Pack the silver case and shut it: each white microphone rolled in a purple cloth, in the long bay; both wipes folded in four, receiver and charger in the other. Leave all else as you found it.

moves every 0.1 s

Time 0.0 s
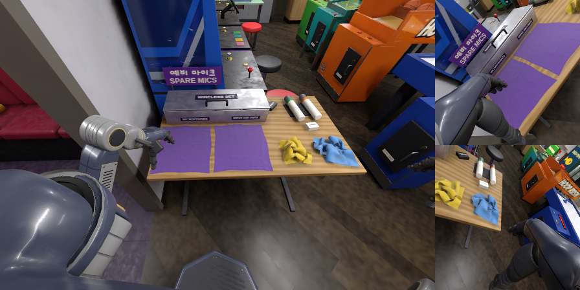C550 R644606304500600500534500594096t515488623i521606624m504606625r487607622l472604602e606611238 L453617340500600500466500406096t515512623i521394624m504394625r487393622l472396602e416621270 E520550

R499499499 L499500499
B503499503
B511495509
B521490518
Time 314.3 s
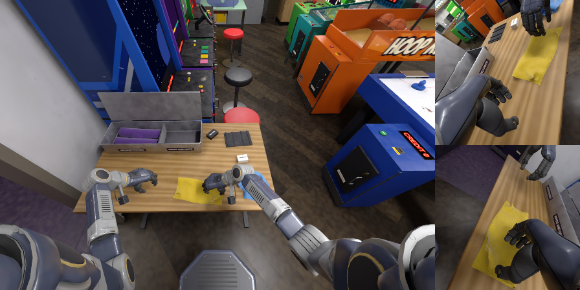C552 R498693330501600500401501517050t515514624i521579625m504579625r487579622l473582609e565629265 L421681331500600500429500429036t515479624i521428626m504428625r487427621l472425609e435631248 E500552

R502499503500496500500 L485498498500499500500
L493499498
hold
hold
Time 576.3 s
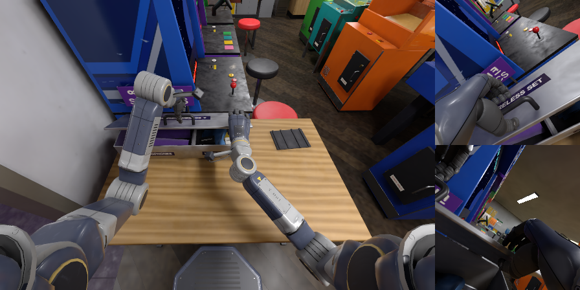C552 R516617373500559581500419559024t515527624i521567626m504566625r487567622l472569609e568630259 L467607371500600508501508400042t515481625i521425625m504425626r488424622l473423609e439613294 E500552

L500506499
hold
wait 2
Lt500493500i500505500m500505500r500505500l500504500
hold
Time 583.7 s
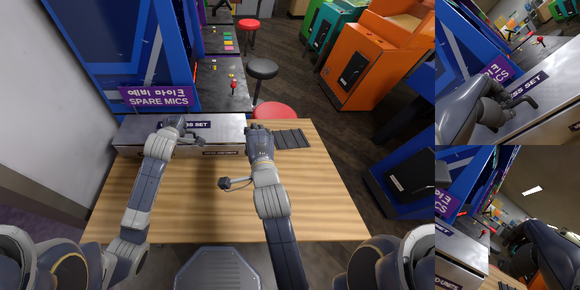C552 R527605340500569572499428569024t515527625i521567626m504566625r487567622l472569609e544628219 L467623364499591541500541409004t515463625i521444625m503444625r487443622l472448609e442631260 E500552

L500503500
L500501500m501505498l500500499
hold
hold
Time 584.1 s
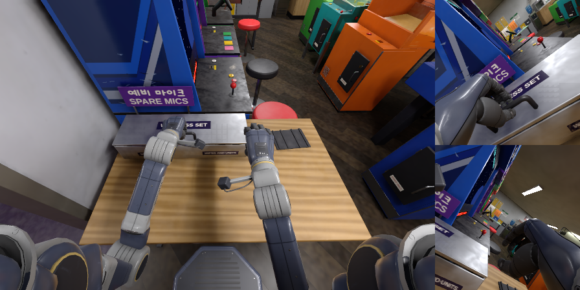C552 R527605340500569572499428569024t515527625i521567626m504566625r487567622l472569609e544628219 L467624364500591542500542409004t515463625i521444625m504444626r487443622l472447608e442631258 E500552

hold
L500500500
L500501499
L500502499
L500501499
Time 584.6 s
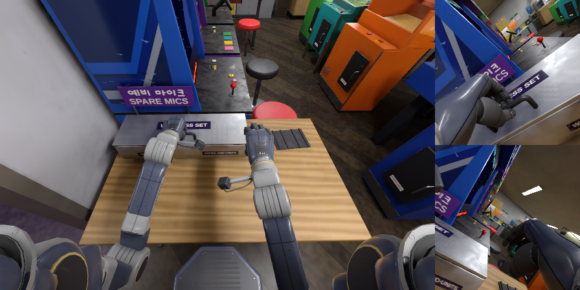C552 R527605339500569572499428569024t515527625i521567626m504566625r487567622l472569609e544628219 L467625363500591542500542409004t515463625i521444625m504444626r487443622l472447608e442632257 E500552

hold
L500501499
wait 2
Lt501488496i500505498m500503499r500501500
Lt500501500i500501500m500501500r500501500l500501500
Lt500502500i500499500m500499500r500499500l500498500
Lt500503500i500497500m500497500r500497500
Lt500503500i500496500m500496500r500496500l499496500
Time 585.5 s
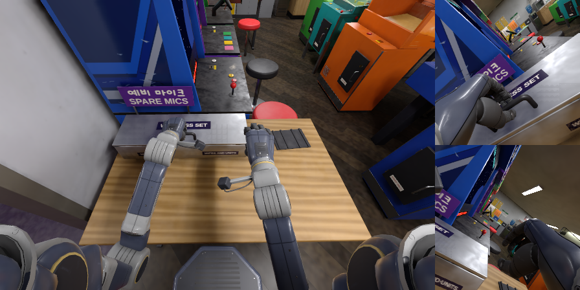C552 R527605339500569572499428569024t515527625i521567626m504566625r487567622l472569609e544628219 L467625363500591542500542409009t515465625i521441625m504442626r487440622l472445609e442632257 E500552

Lt500507500i500492500m500492500r500492500l499487500
Lt500514499i500485500m500485499r500486499l500480500
Lt500516499i500484500r501489499l500481501
Li500490500m500489500r501490500l500488500
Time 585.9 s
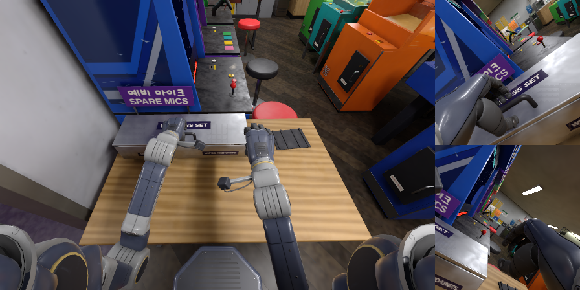C552 R527605339500569572499428569024t515527625i521567626m504566625r487567622l472569609e544627219 L467625363500591542501542409039t515480624i521425625m504427625r487427621l471424609e442632257 E500552

Li500496500l501494500
Lt500502500m500497500r500497500
Ll501499500
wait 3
L500496497
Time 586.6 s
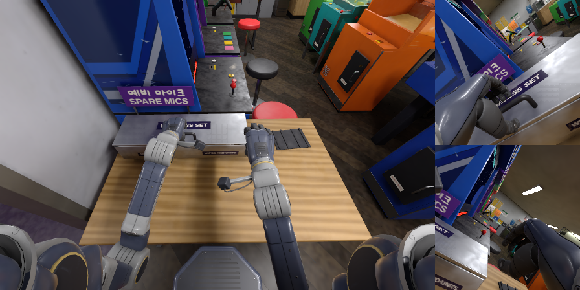C552 R527605339500569572499428569024t515527625i521567626m504566625r487567622l472569609e544627219 L467625363500591542501542409046t515484624i521424625m504423625r488423621l473420609e442632257 E500552

L500491495
L500487494
L501484493
L501482493
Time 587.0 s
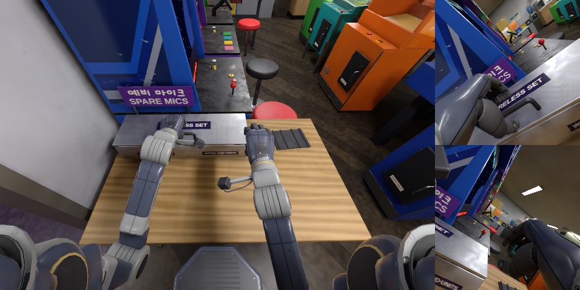C552 R527605339500569572499428569024t515527625i521567626m504566625r487567622l472569609e544628219 L467619361500591542501542409046t515484624i521424625m504423625r488423621l473420609e442631258 E500552

L500482493
L500482493
L499482493
L499484494
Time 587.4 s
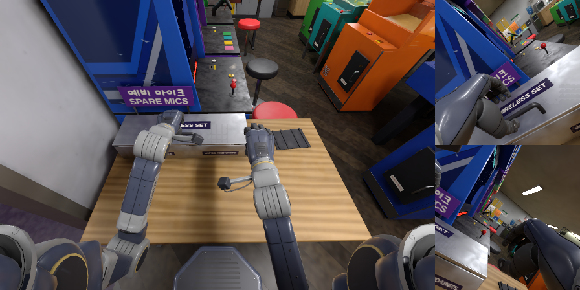C552 R527605339500569572499428569024t515527625i521567626m504566625r487567622l472569609e544628219 L467611358500591542501542409046t515484624i521424625m504423625r488423621l473420609e441630262 E500552

L499486495
L499489496
L499492497
hold
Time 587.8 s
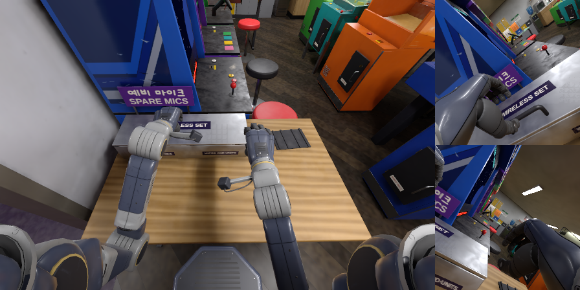C552 R527605339500569572499428569024t515527625i521567626m504566625r487567622l472569609e544627219 L466608357500591542501542409046t515484624i521424625m504423625r488423621l473420609e441629265 E500552

hold
hold
R505499498499500500500t500492500i500507500m500508500r500508500l500508500 L497496495501500500500t500508500i500491500m500491500r500491500l500492500
R509498496498500500500t500484500i500516500m500514500r500511500l501513500 L493493491502500500500t500516500i500483500m500483500r500484500l500488499
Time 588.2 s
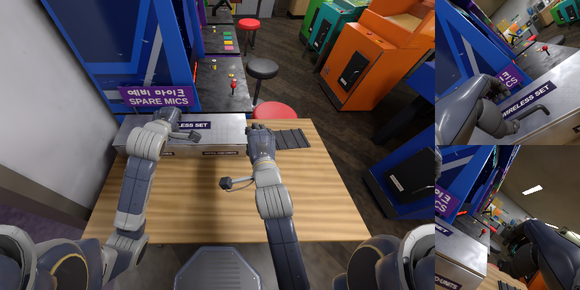C552 R528604339500570571499429570032t515523625i521571626m504570625r487571622l472573609e544628219 L465606356500590543501543410055t515488624i521418626m504418625r488418622l473415609e441629265 E500552

R514496494497500500500t500477500i500523500m500520500r500518501l500519500 L488490487503500500500t500521500i500480500m500480500r500481500l500485497
R518496493496500500500t500474499i500525499m500524500r500523500l500521497 L484487484503500500500t500515500i500486500m500486500r500486500
R519496493496500500500t500482500m500520500r500519500 L483487483503500500500l500493497
R519496493496500500500r500513499l500509496 L482489483503500501500
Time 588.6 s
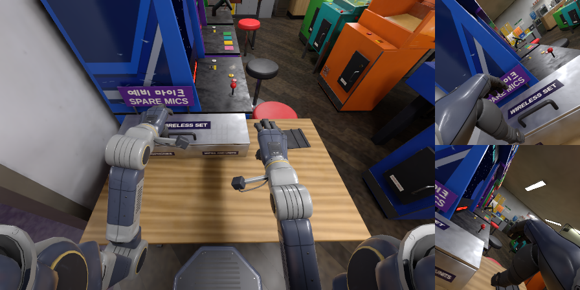C552 R535603336500574567499433574087t515495625i521598625m504597626r487596622l473596607e545628219 L459601350500588547501547412090t515506624i521401626m504401626r488401622l473403606e441631260 E500552

R520496494496500500500 L482492483503500501500
R520496494497500500500 L482494483502500500500l499498499
R520496493497500500500 L481496484502500500500
R520496493496500500500 L481498484502500500500
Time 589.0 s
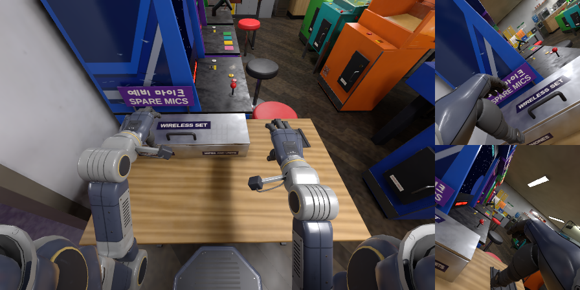C552 R544602334499577563499437577090t515494625i521599625m504599626r487599622l473596606e545629221 L450599343500586550500550414090t515506624i521401626m504401626r488401622l473403606e442632253 E500552

R520496494496500500500 L481499484
R520496494497500500500 L480500484501500500500
R520497494497501500500 L479500484
R519497494497501500500 L480500484501499500500
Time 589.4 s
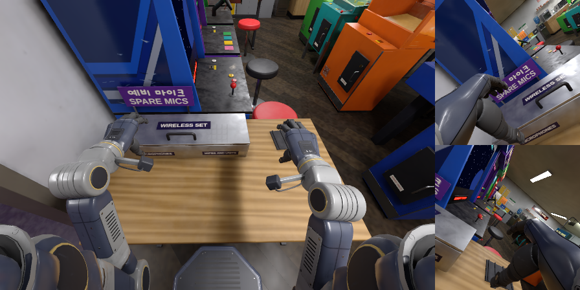C552 R553600331499580559500441580090t515494625i521599625m504599626r487599622l473596606e546630226 L441599336500586552500552414090t515506624i521401626m504401626r488401622l472403606e446633246 E500552

R518497495497500500500 L481500485501499500500
R516497495497500500500 L483500487501500500500
R512498496498500500500 L488500491501500500500
R508498497 L492500493
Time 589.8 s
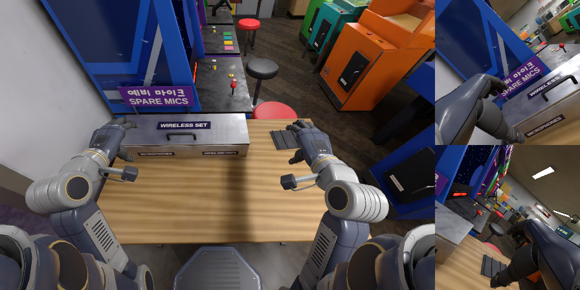C552 R559600330499582557500443582090t515494625i521599625m504600626r487599622l473597606e547631232 L435599332500585553501553415090t515506624i521401626m504401626r488401622l472403606e449633242 E500552

R504499498499500500500 L495499495
L498499498
hold
hold
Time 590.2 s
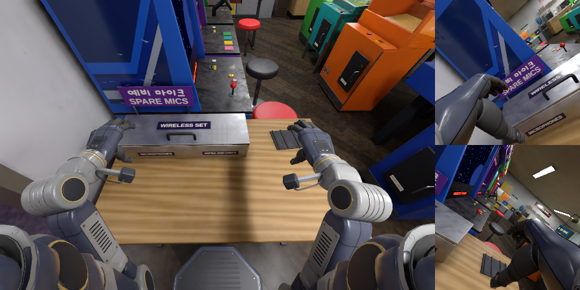C552 R559600330499583556499444583090t515494625i521599625m504600626r487599622l473597606e548632233 L434599331499585553501553415090t515506624i521401626m504401626r488401622l472403606e450633242 E500552

hold
hold
hold
hold
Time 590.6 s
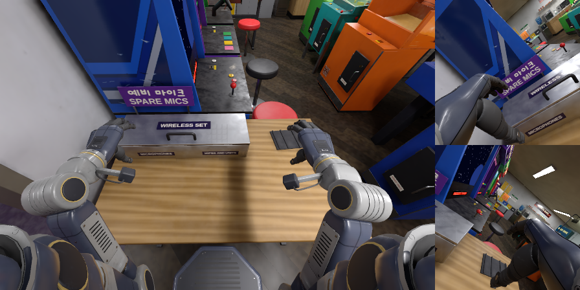C552 R559599330499583556499444583090t515494625i521599625m504600626r487599622l473597606e548632233 L434599331499585553501553415090t515506624i521401626m504401626r488401622l472403606e450633242 E500552

hold
hold
hold
hold
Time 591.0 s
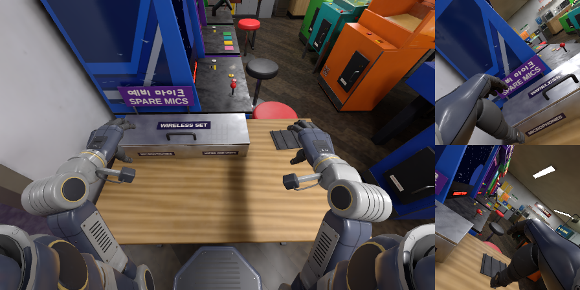C552 R559600330499583556499444583090t515494625i521599625m504600626r487599622l473597606e548632233 L434599331499585553501553415090t515506624i521401626m504401626r488401622l472403606e450633242 E500552

done
